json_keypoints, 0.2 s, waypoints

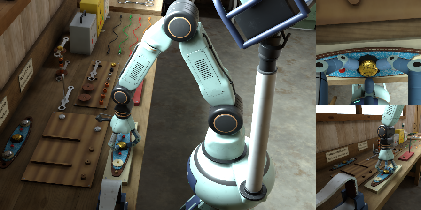R 327 -89 30, 0 0 -100, -68 -73 0, 37, tips 0 -27 132, 22 11 132, -22 15 133. Base. Camera 379 1095 1090, -12 -80 -59, -99 9 8
{"arm": {"points": [327.1, -89.5, 150.3, 346.0, -68.3, 30.3, 307.4, -109.7, 30.2], "thumb": [0.0, -27.0, 132.3], "index": [22.4, 11.3, 132.3], "middle": [-22.5, 14.5, 132.8]}, "base": [0.0, 0.0, 0.000]}

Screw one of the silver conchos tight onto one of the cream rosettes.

{"arm": {"points": [327.6, -90.4, 157.3, 346.6, -68.3, 37.3, 307.8, -111.4, 37.2], "thumb": [0.0, -27.4, 132.3], "index": [23.6, 12.7, 132.3], "middle": [-23.5, 13.5, 132.8]}, "base": [0.1, 0.1, 0.000]}
